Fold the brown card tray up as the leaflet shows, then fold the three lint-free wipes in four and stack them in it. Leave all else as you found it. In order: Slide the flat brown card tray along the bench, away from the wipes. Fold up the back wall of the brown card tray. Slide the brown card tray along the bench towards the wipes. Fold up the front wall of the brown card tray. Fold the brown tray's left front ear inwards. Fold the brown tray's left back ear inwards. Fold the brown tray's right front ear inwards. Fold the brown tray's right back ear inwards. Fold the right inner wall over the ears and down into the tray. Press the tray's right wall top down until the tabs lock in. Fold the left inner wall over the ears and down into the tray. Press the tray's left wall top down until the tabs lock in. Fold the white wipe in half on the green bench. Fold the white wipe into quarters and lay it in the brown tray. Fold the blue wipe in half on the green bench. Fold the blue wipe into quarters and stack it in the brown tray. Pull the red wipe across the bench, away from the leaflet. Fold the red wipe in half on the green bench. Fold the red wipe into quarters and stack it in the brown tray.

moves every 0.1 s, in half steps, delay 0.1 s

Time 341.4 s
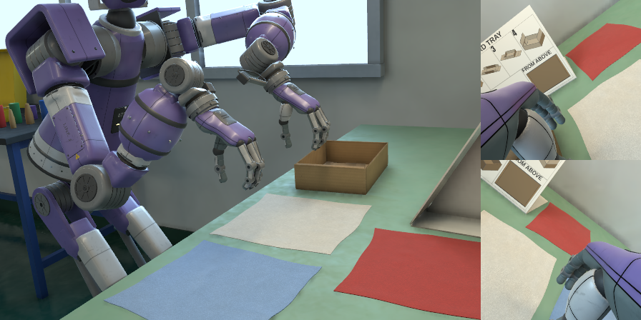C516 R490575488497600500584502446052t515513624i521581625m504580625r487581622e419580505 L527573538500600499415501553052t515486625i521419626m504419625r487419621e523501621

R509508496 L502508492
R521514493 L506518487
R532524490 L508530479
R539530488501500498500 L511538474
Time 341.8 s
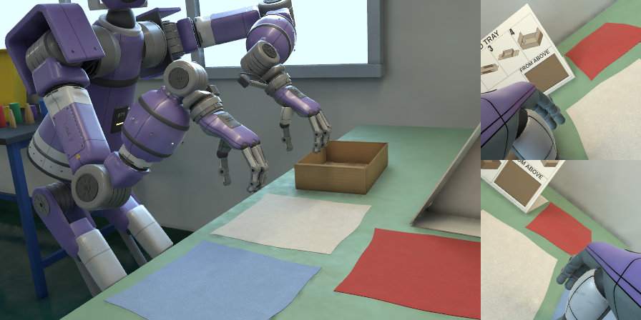C516 R492577487497600500584502446052t515513624i521581625m504580625r487581622e419580505 L527575536500600499415501553052t515486625i521419626m504419625r487419621e524502620

R541538489 L511546474
R538542490499498498500 L511548476
R531546492499498498500 L508550479500500500500e499526468
R525548493 L507552483
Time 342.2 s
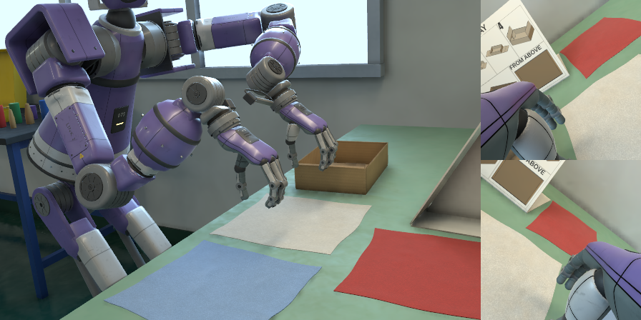C516 R501585485498600500585502447052t515513624i521581625m504580625r487581622e421580506 L530585531500600500415500553052t515486625i521419626m504419625r487419621e524508614

R516548494501500496500 L503552488
R509548498 L502552494500498500500
R502548499 L501548498
R500546500 L502546501e498524491
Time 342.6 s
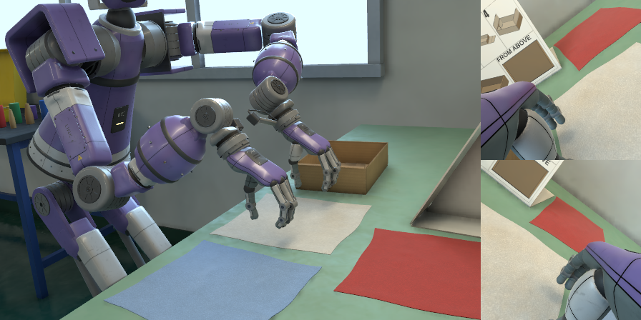C516 R504595484499600501585501447052t515513624i521581625m504580625r487581622e419581508 L530596529500600500415500552052t515486625i521419626m504419625r487419621e523514609

R500540500 L500538500
R500530500 L500528500
R500516500
L500506500
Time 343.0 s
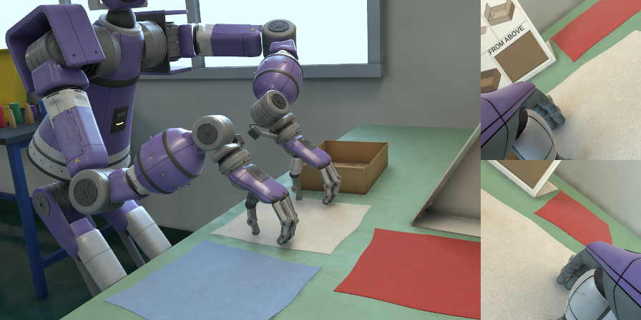C516 R504603484500600501585501447052t515513624i521581625m504580625r487581622e416583510 L530603529500600500415500552052t515486625i521419626m504419625r487419621e523519608

R500500500
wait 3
R499498502
hold
hold
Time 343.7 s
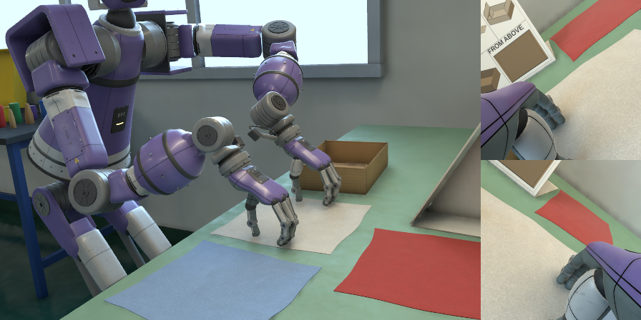C516 R504603484500600500585500447052t515513624i521581625m504580625r487581622e415584511 L530603529500600500415500552052t515486625i521419626m504419625r487419621e523519607

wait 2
R498504499 L500504500
R498506499 L500506500
R500508500 L500508500
R500508500 L500510500
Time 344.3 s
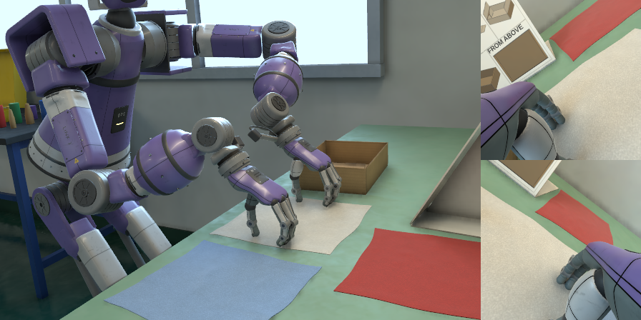C516 R504603484500600500585500447052t515513624i521581625m504580625r487581622e415584511 L531603529500600500415500552052t515486625i521420626m504419625r487419621e523520607

R500508500
L499508502
R500508500
hold
Rm499500501 Lm499500501
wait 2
Rt500505500i500495500m500495500r500495500 Lt500495500i500505500m500505500r500505501
hold
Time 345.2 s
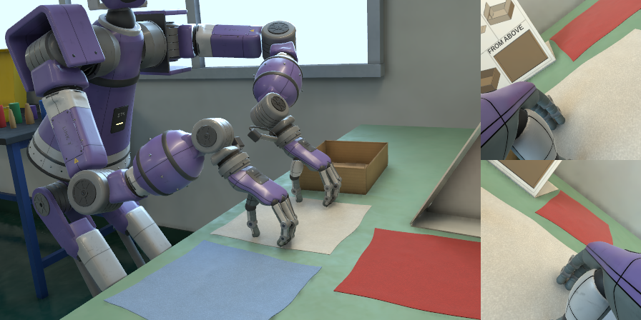C516 R504603484501600500585500447052t515513624i521580625m504580625r487581622e415584511 L531603528500600500415501552052t515487624i521420626m504420625r487419621e523520607

Ri500495500m500495500r500495500 Li500505500m500505500r500505500
Rt500504500i500495500m500496500r500494500 Lt500495500i500506500m500505500r500505500
Rt500504500i500495500m500496500r500494500 L500506500i500506500m500505500r500505500
Rt500504500i500495500m500496500r500494500 Lt500495500i500506500m500505500r500505500
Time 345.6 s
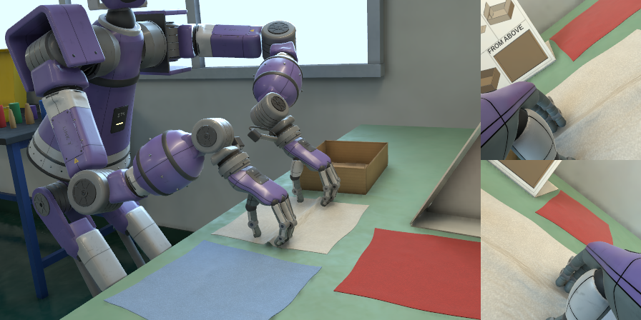C516 R504603484500600500585500447043t515517624i521575625m504574625r487575622e415584511 L530603529500600500415501552043t515483625i521425626m504425625r487425622e523520607

Rt500504500i500495500m500496500r500494500 L500508500t501495500i500506500m500505500r500505500
Rt500504500i500495500m500496500r500494500 L499508502t501495500i500506500m500505500r500505500
Rt500504500i500494500m500496501r500494500 Lt500495500i500506500m500505500r500505500
Rt500505500i500494500m500496501r500494500 Lt500495500i500506500m500505500r500505500
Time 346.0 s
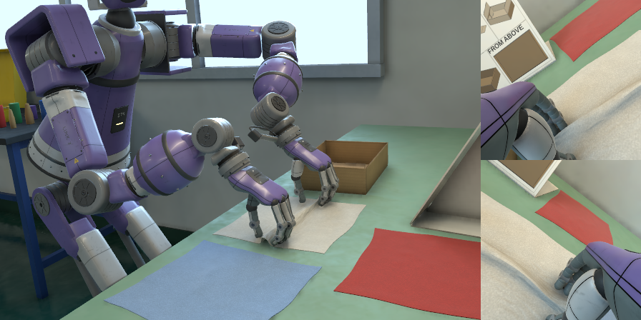C516 R504603484500600500585500447034t515520624i521569626m504569625r487567622e415584511 L531603528500600500415501552031t515478625i521432626m504432625r487432622e523520607

Rt500505500i500494500m500496500r500494500 Lt500494500i500506500m500505500r500505500
Rt500505500i500494500m500495500r500494500 Lt500494500i500506500m500505500r500505500
Rt500505500i500494500m500495500r500494500 Lt500494499i500507499m500505500r500506500
Rt500505500i500494500m500495500r500494500 Lt500494499i500507499m500505500r500506500
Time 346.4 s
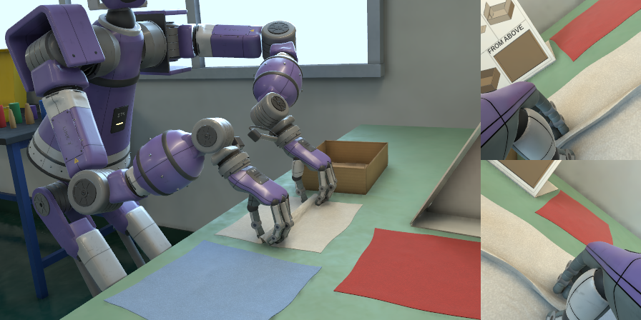C516 R504603484500600500585500447023t515525624i521562626m504564625r487559622e415584511 L530603529500600500415500552019t515473625i521439626m504438625r487438622e523520608

R498506499t500505500i500494500m500495500r500494499 Lt500494500i500506500m500505500r500506500
Rt500506500i500494500m500495500r500494499 Li500504500m500504500r500506500
R500508500t500506500i500494500m500495500r500494500 Lt500496500i500505500m500504500r500506500
Rt500506500i500494499m500495500 Lt500494500i500505499m500504500r500506500
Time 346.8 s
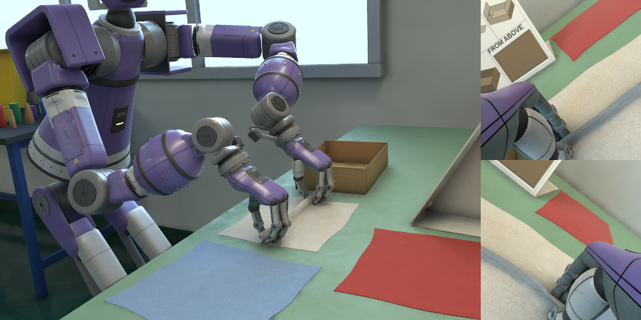C516 R504603484500600500585500447011t515530624i521555626m504557625r487551621e415584511 L531603529500600500415500552006t515467625i521447625m504445625r487446622e523520608

Rt500506500i500493498m500495500 Li500505499m500504500r500505500
Rt500506500m500495500 Lt500494500i500504499m500504500
Rt500506500m500495500 Lt500492499m500505500
Rt500504499i500499500m500499500 Lt501491497i500505498m500502499
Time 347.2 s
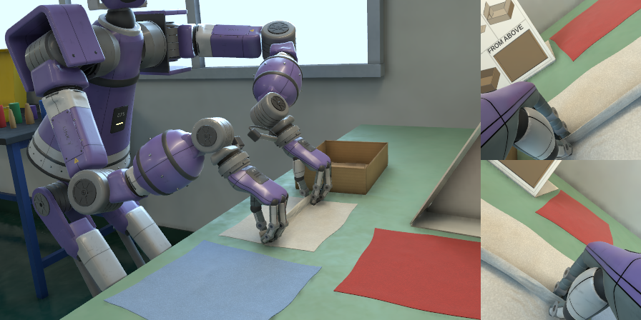C516 R504603484500600500585500447000t515535625i521549625m504551625r487547622e415584511 L530603529500600500415500552000t515464625i521449626m504449625r487452622e523520608

Rt502518494i499491497m500496498 Lt502477491i499514494m500506497
Rt503530487i498483493m501492496 Lt504465483i497521490m501509494
Rt505538481i497478489m501489494 Lt505462480i496522489m501510494
Lt504463481
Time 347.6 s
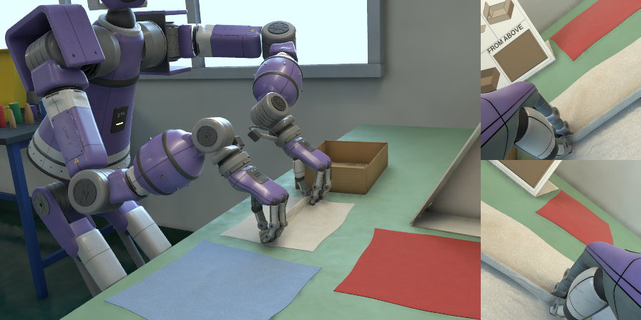C516 R504603484500600500585500447000t515537625i521549625m504549625r487547622e415584511 L530603529500600500415500552000t515461625i524450625m504451625r487453622e523520608

R499506498
Li497523489m502509495
R499508498
hold
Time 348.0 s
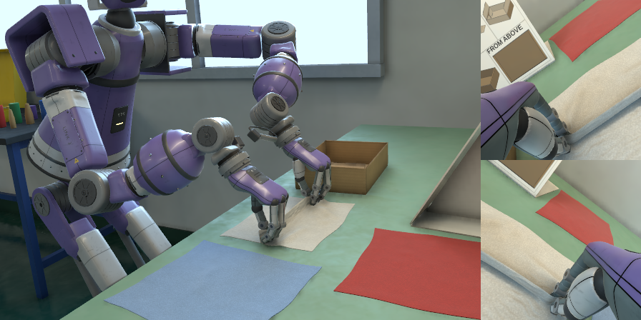C516 R504603485500600501585500447000t514538625i521550625m502548625r487547622e415584511 L530603528500600499415500552000t514460625i521450626m502451624r487453622e523520607

Lt506463481
L501510502
hold
hold
hold
L501508502
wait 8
R499502498 L501502502
R499492498 L501492502
R499480498 L503480503
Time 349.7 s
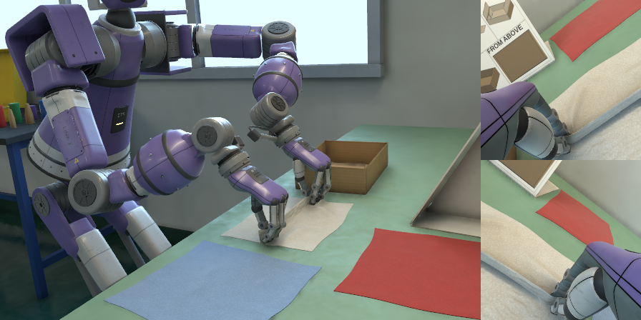C516 R504603485500600501585500447000t514538625i521550625m502548625r487547622e415584511 L530603528500600500415500552000t514461625i521450626m502451624r487453622e523520607

R501468498 L501468502
R501462498 L501462502
R501458498 L502460501
R498458499 L502460501e501470504
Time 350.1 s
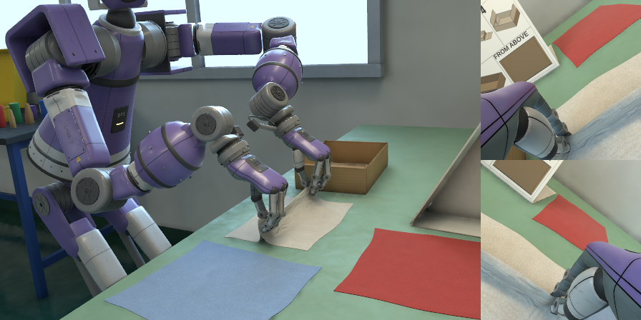C516 R504597484500600501585500447000t515538625i521550625m502548625r487547622e417583510 L530597529500600500415500552000t514460625i521450626m502451624r487453622e523517609

R500458500e511486476 L502458501
R501456498e508480465 L502458501
R501456496e511480468 L502458501
R503454497 L505454497
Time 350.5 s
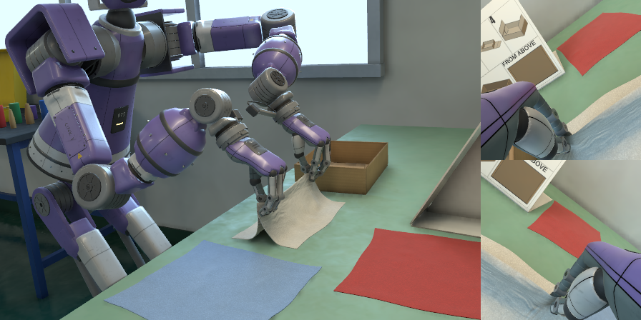C516 R504588484500600500585500447000t514539625i521550625m502548625r487547622e420580505 L530588528500600500415500552000t514460625i521450626m502451624r487453622e524511610

R505456495 L507456498
R510454494 L510456494
R510458493 L512460493
R513464491 L514464494m503510495
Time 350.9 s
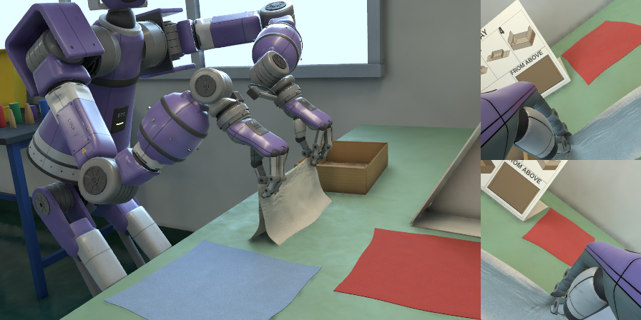C516 R505579484500600501585500447000t514539625i521550625m502548625r487547622e424576502 L532579527500600500415500552000t514460625i521450626m502451624r487453622e523506611

R513468491 L514470494e498478501
R517472490 L517474490
R521476485 L523476486
R526480482 L528478483
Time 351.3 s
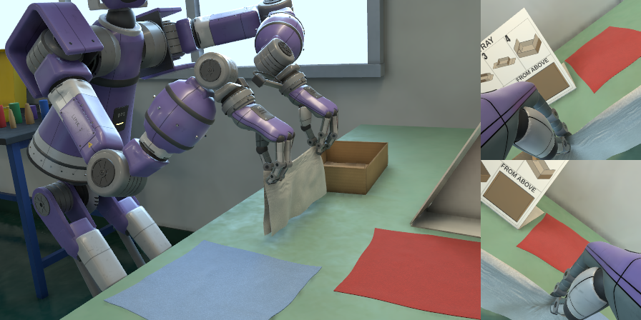C516 R509572481500600500585501447000t514539625i521550625m502548625r487547622e431571500 L536572525500600500415500552000t514460625i521450626m502451625r487453622e523502611

R531480480 L533480480
R535484481e520470481 L535486481
R535488481e514468473 L533490480
R528492481e510474478 L528492481
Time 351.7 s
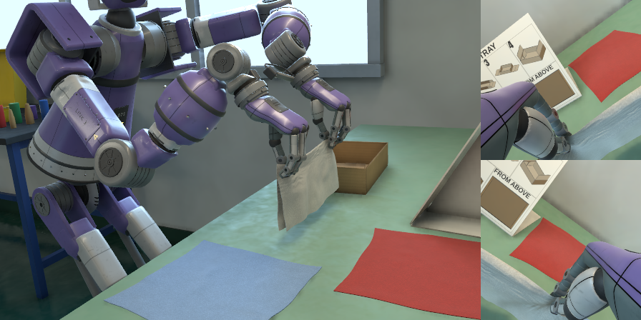C516 R515569478499600501585501447000t514539625i521550625m502548625r487547622e435566498 L542569522500600500415500552000t514460625i521450626m502451625r487453622e522502609

R521496485 L523496486
R511496491
L504500499
hold
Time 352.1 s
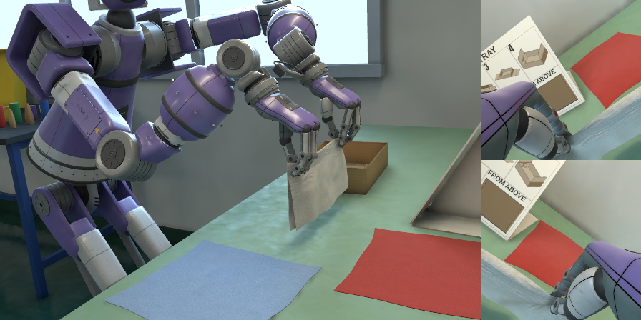C516 R519568475499600501585501447000t514539625i521550625m502548625r487547622e437562495 L545568519500600500415500552000t514460625i521450626m502451625r487453622e522502606

L500500500
hold
hold
hold
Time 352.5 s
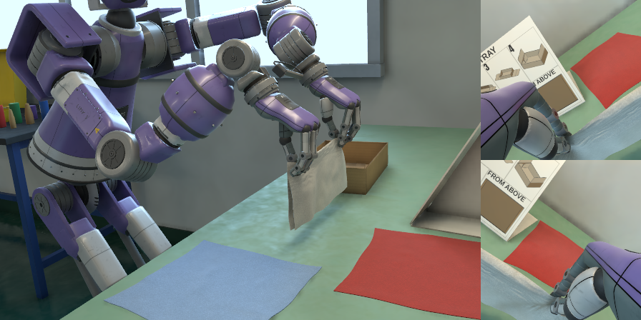C516 R519568475500600500585500447000t514539625i521550625m502548625r487547622e437562495 L545568519500600500415500552000t514460625i521450626m502451625r487453622e522502606

hold
hold
hold
hold
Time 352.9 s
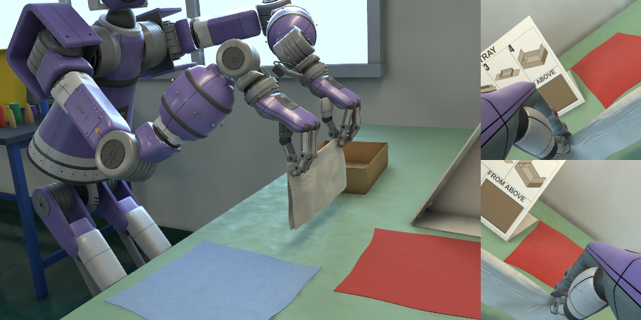C516 R519568475500600500585500447000t514539625i521550625m502548625r487547622e437562495 L545568519500600500415500552000t514460625i521450626m502451625r487453622e522502606

hold
hold
hold
hold
R500500500
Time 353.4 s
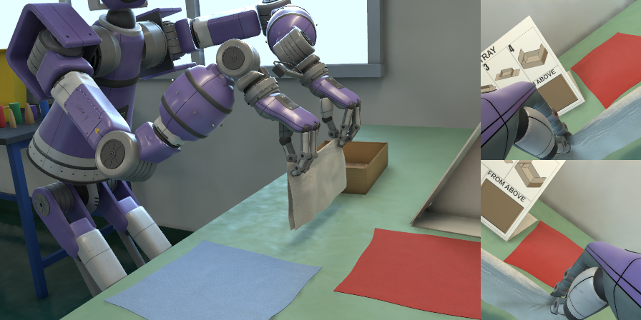C516 R519568475500600500585500447000t514539625i521550625m502548625r487547622e437562495 L545568519500600500415500552000t514460625i521450626m502451625r487453622e522502606

hold
R500504500498498499500 L499502502
R496510501499498498500 L497508503499500498500
R491516504497500497500 L492516506
R488524507497500495500 L488524507497500495500
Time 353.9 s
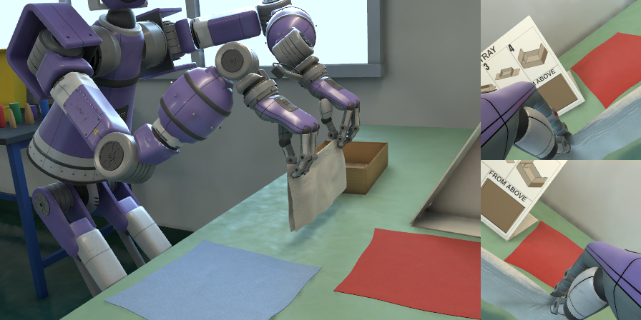C516 R518569476501600500585499448000t514539625i521550625m502548625r487547622e436563495 L545569519501600499415501552000t514460625i521450626m502451625r487453622e522502606

R485530510496500493500 L485530510496500493500
R483534510496500493500 L482534514496500493500e503510511
R480534511496500493500 L482532514494500492500
R478534512494500490500 L479532515494500490500
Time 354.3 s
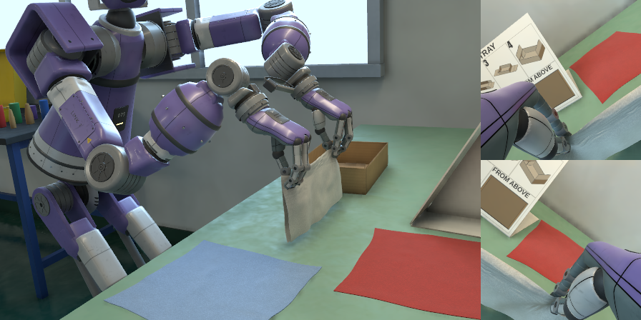C516 R515575477506600497585493448000t514539625i521550625m502548625r487547622e430569496 L542575521505600497415506552000t514460625i521450626m502451625r487453622e523505608

R475532514493500490500 L477534516495500488500
R475530516493500490500 L475532516493500488500
R473530515493500488500 L475530516493500490500
R471530515493500488500 L474530518493500490500
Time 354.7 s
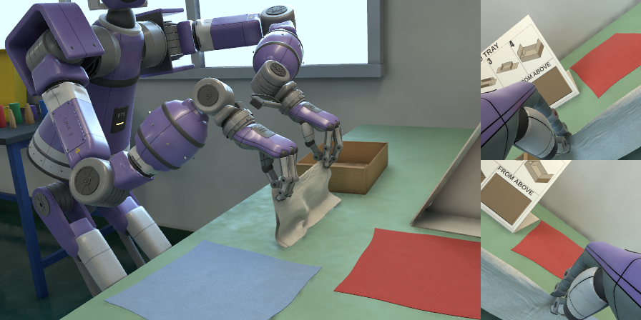C516 R511582480513599492584484448000t514539625i521550625m502548625r487547622e421576499 L537582524514599492416516552000t514460625i521450626m502451625r487453622e523509610

R473528515494500490500 L474528518495500488500e502520507
R473528515494500490500 L474528520495500488500e500520500
R470530517493500490500 L472528519493500488500
R470526517493500488500 L472526517493500490500
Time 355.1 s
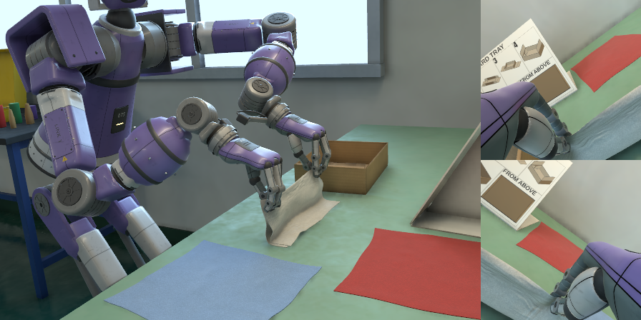C516 R505588484521597487583475449000t514539625i521550625m502547625r487547622e410582503 L532588528522597487418525551000t514460625i521450626m502451625r487453622e524514611

R470526517493500488500 L472526519493500490500
R471526515493500490500 L472526519493500490500
R470526517493500490500 L472526519495500488500
R470526517493500490500 L472524519495500488500e496526493
